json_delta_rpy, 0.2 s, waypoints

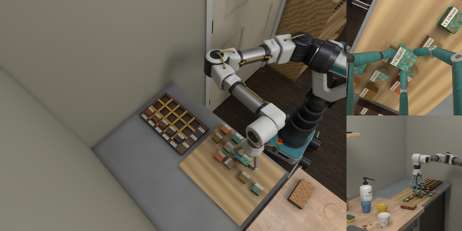R 557 -143 83, 2 -1 -100, 100 -9 2, 40, tips 0 -24 198, 24 13 199, -24 13 199. Base. Camera 965 -90 1145, -33 -37 -87, -61 79 -11

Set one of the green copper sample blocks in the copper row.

{"arm": {"position": {"x": -3.7, "y": -79.5, "z": 0.7}, "rotation": {"roll": -1.1, "pitch": -0.6, "yaw": -0.5}, "grip": 0.14, "thumb": {"thumb_x": 0.0, "thumb_y": 6.9, "thumb_z": -1.7}, "index": {"index_x": -13.3, "index_y": -5.7, "index_z": -3.6}, "middle": {"middle_x": 13.5, "middle_y": -6.0, "middle_z": -3.7}}, "base": {"forward": 0.0, "left": 0.2, "turn_left": 0.0}}
